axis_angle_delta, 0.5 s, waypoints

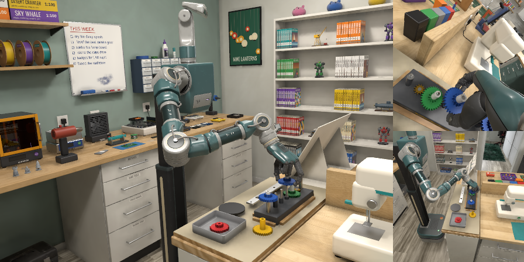R 556 -98 119, -1 0 -100, 100 -9 -1, 57, tips 15 10 124, 23 82 125, 6 82 125, -10 43 56, -22 41 51. Base. Camera 990 -1192 550, -59 78 -20, 80 60 -5

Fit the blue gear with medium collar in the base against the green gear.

position: -0.3 0.0 -1.8; rotation: -0.06 -0.04 -1.00 4.2; gripper: 4.2; thumb: 0.1 1.4 -0.1; index: -0.1 -0.8 0.0; middle: 0.0 -0.7 -0.1; ring: 0.0 0.0 0.0; little: 0.0 0.0 0.0
base: 0.0 0.0 0.1
